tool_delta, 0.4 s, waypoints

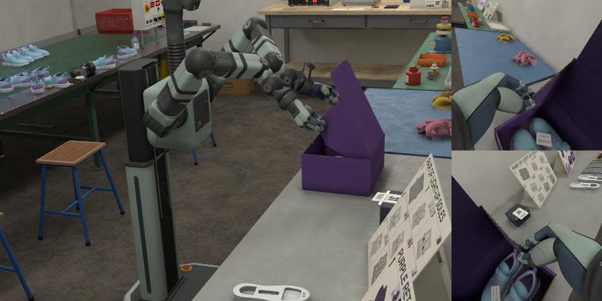R 268 614 1889, 83 53 19, -1 35 -94, 3, tips 10 27 105, 17 42 105, 4 43 105, -11 41 103. L 359 614 2113, 61 48 -63, -61 -21 -76, 0, tips 13 -33 104, 20 -44 105, 4 -45 105, -8 -36 47. Base. Camera 843, -2 34 94, 100 6 0

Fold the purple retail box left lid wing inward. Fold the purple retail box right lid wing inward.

R466508504505506490497t505517495i500498499m500493497r501496498 L465494501502514510500t502486495i499503498m500509495r500500500 B500500500
